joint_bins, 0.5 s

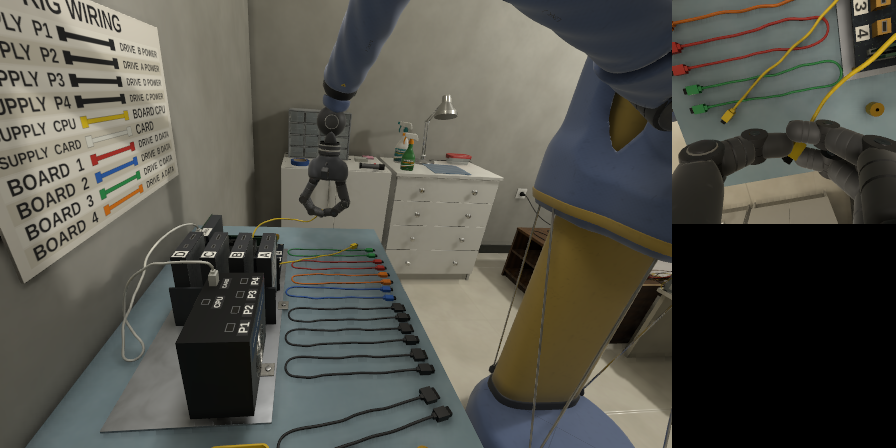R joints 148 66 61 107 62 11 -169, -186 -856 892, 6 -1 -100, -22 -98 -1, 0, tips 0 -3 156, 15 11 156, -15 21 161. Torso joints 684. Base. Camera 623 -898 1231, -91 9 -41, 6 100 7

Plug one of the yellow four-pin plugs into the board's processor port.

90 152 155 124 141 106 117 0 128 128 128 128 128 128 128 128 128 129 128 128 128
